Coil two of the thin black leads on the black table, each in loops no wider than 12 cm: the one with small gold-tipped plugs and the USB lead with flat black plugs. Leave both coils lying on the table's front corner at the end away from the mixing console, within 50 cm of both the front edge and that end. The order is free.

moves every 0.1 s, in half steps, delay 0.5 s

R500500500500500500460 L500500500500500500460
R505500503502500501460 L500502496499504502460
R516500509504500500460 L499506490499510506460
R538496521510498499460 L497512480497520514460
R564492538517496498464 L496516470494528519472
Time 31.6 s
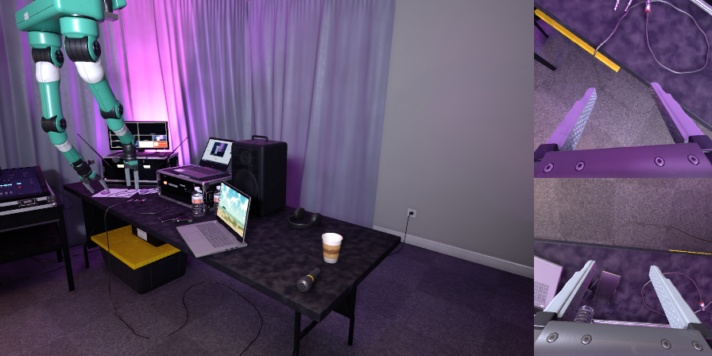C514 R319620659500600500423500564080e322515616 L257635691514583554599484499080e248533624

R592488549523494496500 L494520462491534525500
R614484554526494494500 L490520460490536526500
R628478553528494490500 L488520459492538527500
R637476546528494486500 L486520460492538527500
R641472535528494483500 L483514472494536527500
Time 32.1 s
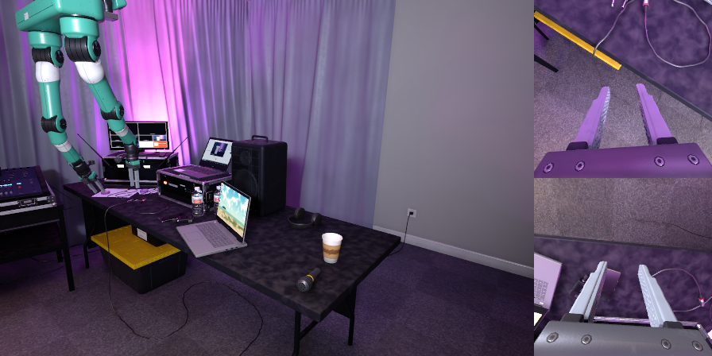C514 R324619662500600505423497563038e324517614 L257637688514585552599490490026e248533624

R643468527527494481500 L482506495501530523500
R644466516524496477500 L481486538513520518500
R643464502521496475500 L481464583526508515500
R643462490519496474500 L481442617538500510500
R640464475515498474500 L482430632544496508500
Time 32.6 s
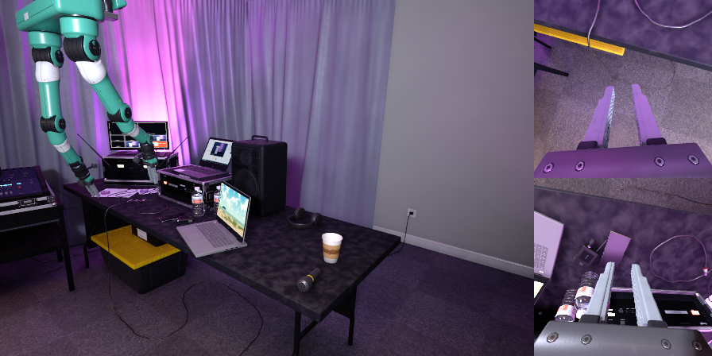C514 R350615672505597524419490558024e335519610 L254641680510590543593507464025e248533622

R638464462510498474500 L482420632544494506500
R633464450506498473500 L481414629545494505500
R630462439501498473500 L481406625547494506500
R626462430499500472500 L481400617547494506500
R622462424497500473500 L482394611547494506500
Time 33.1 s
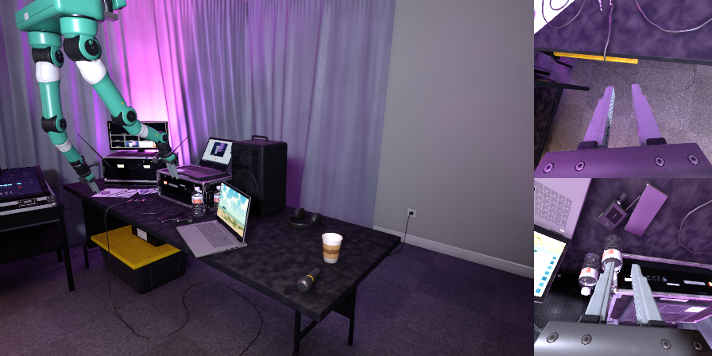C514 R380607673519590539416495554024e343522602 L251633696504581558589524460025e248533625

R616462418497502473500 L482388607547492506500
R611460411495502472500 L481384599547492506500
R607458406493502471500 L483380593547494506500
R602458399490502472500 L488388580543498510500
R595456395490502472500 L499404564536506518500
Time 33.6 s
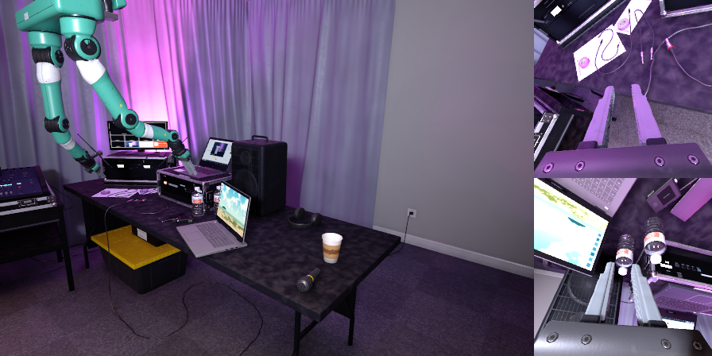C514 R404600662534585541416508553024e347524595 L247616720499561579589537473025e248533629

R587456388488504473500 L510420549528512527500
R583456384488504473500 L516434537524516534500
R576454380485504473500 L524440531522518539500
R571454377482506474500 L528444527521520541500
R562452372480506475500 L532446525519520540500
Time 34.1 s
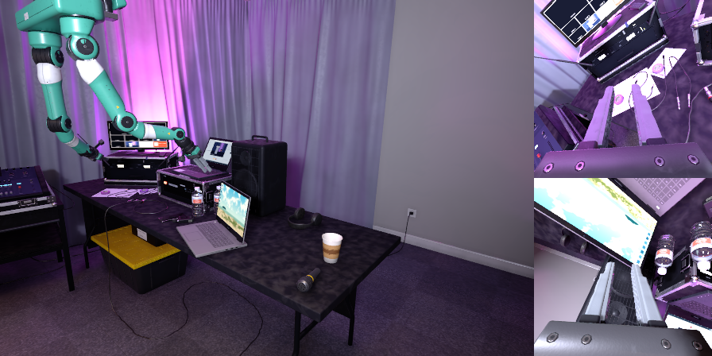C514 R427592643550578538419526553024e349526586 L244592739494532594587548489025e248533634

R554454370480506475500 L534448521520520538500
R547452366479506477500 L535450519520520538500
R541450365476508477500 L539450517520520538500
R533450363475508479500 L540452515520520538500
R527448361473510478500 L542454514520522538500
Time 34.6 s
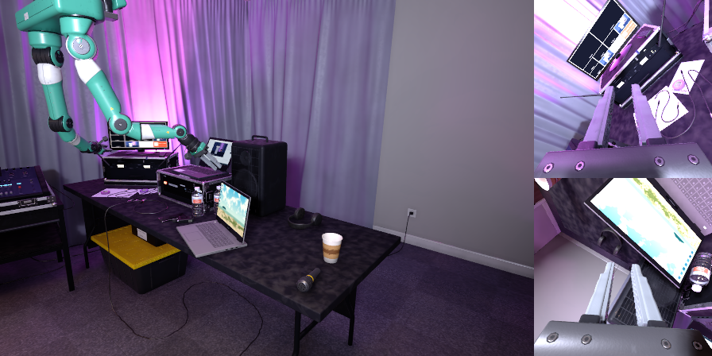C514 R445581616566570528428548551024e348529576 L249578747500514599568572490025e248533637

R518448361472510480500 L544458511520522538500
R510446362471510482500 L545460509520522538500
R505458388476508485500 L538470505515516531500
R501474432 L524482502
R500490470493504496500
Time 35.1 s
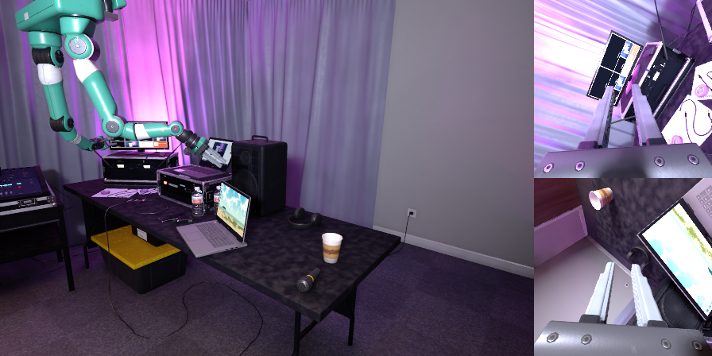C514 R453571588577562513439566544024e345530570 L257567751513502599544589493025e248533639

L504498500501502503500
hold
hold
hold
R496482457490504494500 L515490502508508511500
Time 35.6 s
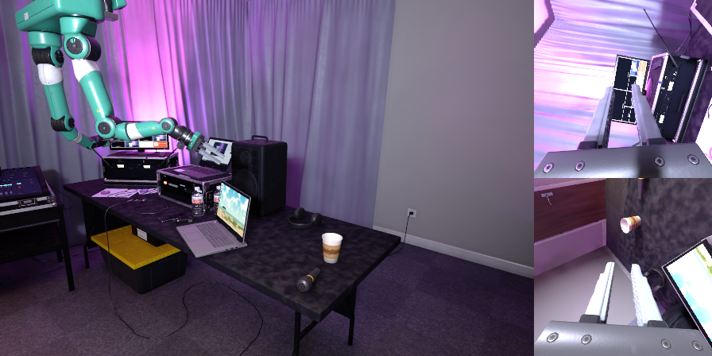C514 R455563568583555502448577537024e342531567 L263562752523496597525597498025e248533640

R490464410480506491500 L531480501512514523500
R482450376472510489500 L543474501517518535500
R476446366467512489500 L550474500518520537500
R470444364465514490500 L552478497519522540500
R463444365464514491500 L551482494517522539500
